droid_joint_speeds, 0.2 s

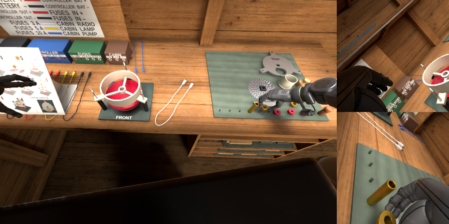R joints 55 87 -91 80 142 -39 -85, 403 -500 881, 0 1 -100, 73 68 0, 23, tips 13 21 104, 20 57 105, 5 56 105, -8 35 50, -18 34 45. L joints -27 55 44 126 91 -57 -21, 418 361 1101, 37 -21 -91, -79 45 -42, 81, tips 13 10 103, 18 -89 104, 3 -90 105, -11 -90 102, -24 -88 86. Torso joints 792. Base. Camera 118 -10 1446, 49 -7 -87, -15 -99 0

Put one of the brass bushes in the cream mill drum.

[0.19, 0.24, 0.18, 0.36, -0.45, -0.15, 0.54, 0.89, 0.000, 0.000, 0.000, 0.000, 0.000, 0.000, 0.000, 0.000, 0.000, 0.000, 0.000, 0.000, 0.000, 0.000, 0.000, 0.00, 0.00, 0.00, 0.00, 0.00, 0.00, 0.00, 0.00, 0.000, 0.000, 0.000, 0.000, 0.000, 0.000, 0.000, 0.000, 0.000, 0.000, 0.000, 0.000, 0.000, 0.000, 0.000, 0.000, 0.000, 0.000, 0.00]
